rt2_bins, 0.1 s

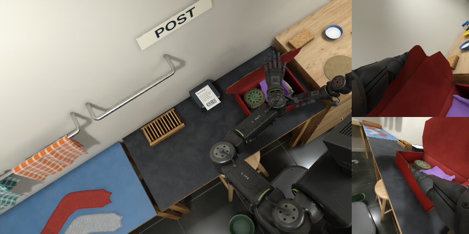R 308 -269 42, -18 40 -90, 90 44 2, 25, tips 47 87 62, 22 121 81, 4 128 85, -15 121 82, -34 104 71. L 483 -226 253, 45 -40 -80, -54 59 -60, 26, tips 46 -87 62, 23 -123 79, 4 -129 85, -15 -122 82, -34 -104 71. Base. Camera 138 340 1502, 38 -10 -92, -67 -72 -19

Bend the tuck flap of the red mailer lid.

0 128 128 128 128 128 128 178 128 128 128 128 128 128 128 128 128 128 128 128 128 128 128 127 128 127 128 128 128 187 128 128 128 128 128 128 128 128 128 128 128 128 128 128 128 128 128 128
